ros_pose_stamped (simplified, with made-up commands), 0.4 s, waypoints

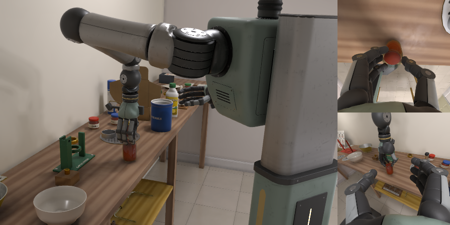R 454 -6 225, 30 93 -20, 95 -31 0, 78, tips 0 -49 145, 23 47 146, 0 47 146, -23 47 146. L 485 215 89, 0 0 -100, 67 -74 0, 39, tips 0 25 144, 23 -20 146, 0 -31 147, -23 -21 146. Base. Camera -691 735 590, 83 -48 -29, -49 -87 4
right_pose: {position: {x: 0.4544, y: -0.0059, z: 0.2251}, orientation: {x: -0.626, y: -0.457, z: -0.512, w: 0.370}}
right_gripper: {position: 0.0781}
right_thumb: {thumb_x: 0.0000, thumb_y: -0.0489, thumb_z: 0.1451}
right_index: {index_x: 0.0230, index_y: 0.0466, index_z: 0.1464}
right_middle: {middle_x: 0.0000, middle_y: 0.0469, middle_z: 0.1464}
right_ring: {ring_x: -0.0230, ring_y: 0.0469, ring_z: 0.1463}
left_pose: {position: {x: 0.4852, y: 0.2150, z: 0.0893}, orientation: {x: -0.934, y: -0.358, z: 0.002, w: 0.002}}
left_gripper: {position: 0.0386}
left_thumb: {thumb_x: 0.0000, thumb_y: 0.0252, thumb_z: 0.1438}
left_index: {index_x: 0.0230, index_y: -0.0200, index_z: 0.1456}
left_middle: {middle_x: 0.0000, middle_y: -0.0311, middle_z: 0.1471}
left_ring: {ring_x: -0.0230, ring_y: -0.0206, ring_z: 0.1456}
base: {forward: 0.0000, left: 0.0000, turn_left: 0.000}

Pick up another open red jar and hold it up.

right_pose: {position: {x: 0.4548, y: -0.0063, z: 0.2251}, orientation: {x: -0.624, y: -0.459, z: -0.512, w: 0.371}}
right_gripper: {position: 0.0793}
right_thumb: {thumb_x: 0.0000, thumb_y: -0.0492, thumb_z: 0.1450}
right_index: {index_x: 0.0230, index_y: 0.0470, index_z: 0.1464}
right_middle: {middle_x: 0.0000, middle_y: 0.0473, middle_z: 0.1464}
right_ring: {ring_x: -0.0230, ring_y: 0.0472, ring_z: 0.1462}
left_pose: {position: {x: 0.4852, y: 0.2150, z: 0.0993}, orientation: {x: -0.934, y: -0.358, z: 0.001, w: 0.001}}
left_gripper: {position: 0.0251}
left_thumb: {thumb_x: 0.0000, thumb_y: -0.0030, thumb_z: 0.1321}
left_index: {index_x: 0.0230, index_y: -0.0082, index_z: 0.1421}
left_middle: {middle_x: 0.0000, middle_y: -0.0048, middle_z: 0.1396}
left_ring: {ring_x: -0.0230, ring_y: -0.0074, ring_z: 0.1415}
base: {forward: -0.0004, left: 0.0003, turn_left: 0.000}
